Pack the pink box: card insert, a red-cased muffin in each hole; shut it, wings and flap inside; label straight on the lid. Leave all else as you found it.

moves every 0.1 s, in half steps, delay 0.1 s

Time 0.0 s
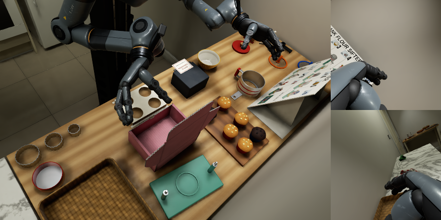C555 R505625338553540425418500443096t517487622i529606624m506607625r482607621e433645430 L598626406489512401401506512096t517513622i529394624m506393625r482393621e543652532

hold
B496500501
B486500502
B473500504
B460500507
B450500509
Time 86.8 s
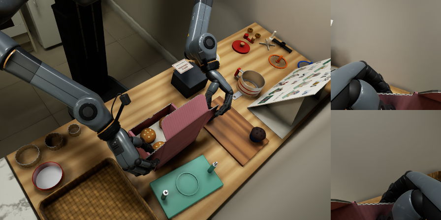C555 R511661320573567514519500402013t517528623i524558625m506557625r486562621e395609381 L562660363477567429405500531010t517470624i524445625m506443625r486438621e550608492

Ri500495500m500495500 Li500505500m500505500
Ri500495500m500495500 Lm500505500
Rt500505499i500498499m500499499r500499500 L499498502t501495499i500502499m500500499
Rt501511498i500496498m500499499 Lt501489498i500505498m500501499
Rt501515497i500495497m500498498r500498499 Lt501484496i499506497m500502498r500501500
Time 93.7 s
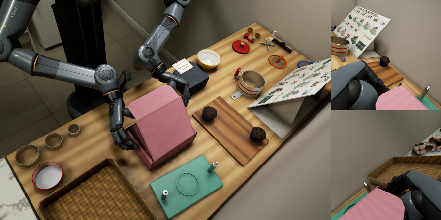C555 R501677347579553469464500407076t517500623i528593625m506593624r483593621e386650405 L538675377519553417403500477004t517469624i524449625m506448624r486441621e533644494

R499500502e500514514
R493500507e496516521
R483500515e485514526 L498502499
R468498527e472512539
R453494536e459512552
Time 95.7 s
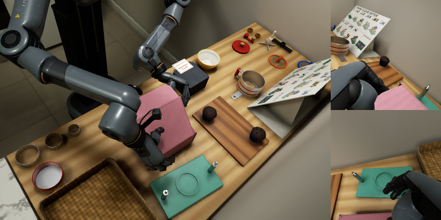C555 R527670336539565565536554424076t517500623i528593625m506593624r483593621e430625380 L538676377519553417403500478004t517469624i524449625m506448624r486441621e533644494

R545532534512486508500
R528530526508492505500
R518528519505494503500
R509524515
R501518513
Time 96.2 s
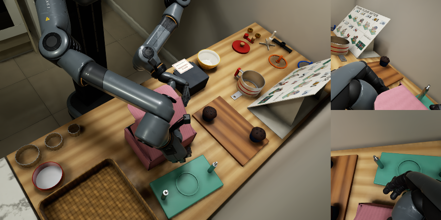C555 R537678345527561575541563434076t517500623i528593625m506593624r483593621e443626384 L538676377519553417403500478003t517469624i524449625m506448624r486441621e533644494

hold
hold
R500502500
hold
Lt500497499i500502499
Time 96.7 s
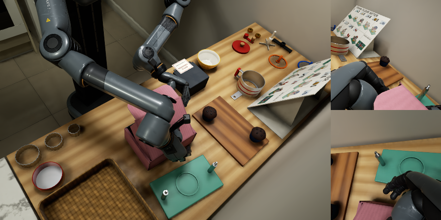C555 R536679346527561574541563434076t517500623i528593625m506593624r483593621e442627384 L538676377519553417403500478003t517469624i524449625m506448624r486441621e533644494

Lt500499500i500501500
Lt500501500i500499500m500499500r500499500
Rt499501501 Lt500501500i500498501m500498500r500498500
Lt500502500i500497501m500497500r500497500
Lt500502500i501493502m500497500r500497500
L500500500t500507500i501488500m500491501r499493500
Lt500510500i502482499m500486501r499490500
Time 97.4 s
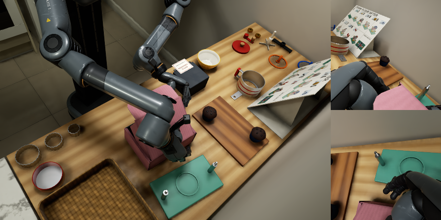C555 R536679346527561575541563434076t517500624i528593625m506593624r483593621e442627384 L538676377519553417402500478017t517475624i524442626m506441624r486435621e533644494

Lm500486501r499490500
Rt498501499 Lt500503499r500495500
Lt500499499r500499500
Lt500497500r500501500
Lm500499500
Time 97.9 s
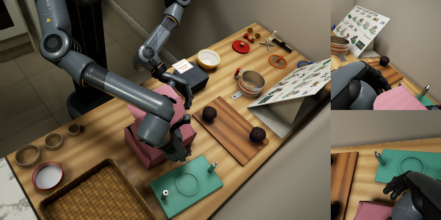C555 R537679346527561574541563434077t517500623i528593625m506593624r483593621e442627384 L538676377519553417402500478033t517478624i526428625m506429625r485428621e533644494

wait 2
Rt499502500 L499498502i500501500
L496498507
L489500517500502500500
L483498530500504500500
Rt498502501 L477494547500504500500e513522539
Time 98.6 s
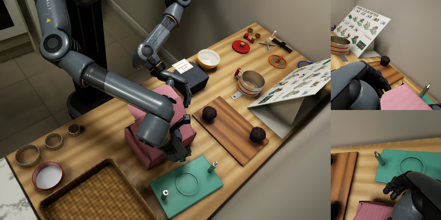C555 R536680346527561574541563434076t517500623i528593625m506593624r483593621e442627384 L535675380518553417402500479032t517478624i526429625m506429625r485428621e534645497

L475486560504506498500e505534554
L481472569515510495500e505534561
L489456564527516489500e520510549
L492446552537522476500e537478527
L486438529541526467500e539456495
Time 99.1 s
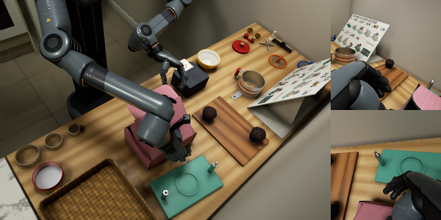C555 R536679346527561574541563434075t516502624i528593625m506593624r483593621e442627383 L530665398514568428401515495032t517478624i526429625m506429625r485428621e539649509

L462432492539530459500
Rt499500499 L437436461533534450500
L416446445523536443500e492440418
L414464441513536444500e484444425
L427486447507534449500e482456443
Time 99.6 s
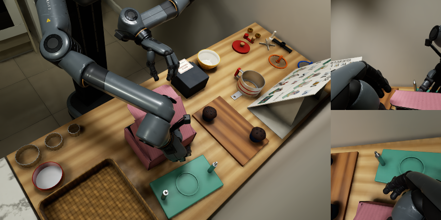C555 R536680346527561575541563434076t517501623i528593625m506593624r483593621e442627384 L514653388527575439419552528032t517478624i526429625m506429625r485428621e540634493

Rt499500500 L441508454502532456500e484468459
L454528458499532461500e485476469
L465532465498526470500
L482520481498514484500
hold
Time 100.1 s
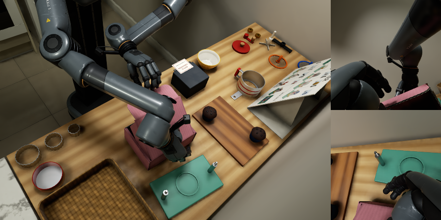C555 R536680346527561574541563434076t516500623i528593625m506593624r483593621e442627384 L503657378535565433449574544032t517478624i526429625m506429625r485428621e536629485

Rt500501500
hold
Rt500500501
hold
hold
hold
